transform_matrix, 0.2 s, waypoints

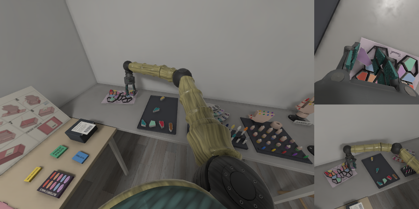R 890 -367 877, -25 20 -95, 61 79 0, 47. Base. Head -39 39. Camera 118 -54 1389, 61 -49 -62, -62 -78 0
matrix: -0.749 0.613 -0.252 0.890 0.579 0.790 0.201 -0.367 0.322 0.005 -0.947 0.877; gripper: 0.047
base: 0.000 0.000 0.000
head: -0.672 0.674

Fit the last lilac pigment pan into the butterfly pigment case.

matrix: -0.535 0.829 -0.164 0.930 0.786 0.559 0.265 -0.339 0.311 0.013 -0.950 0.875; gripper: 0.039
head: -0.671 0.674
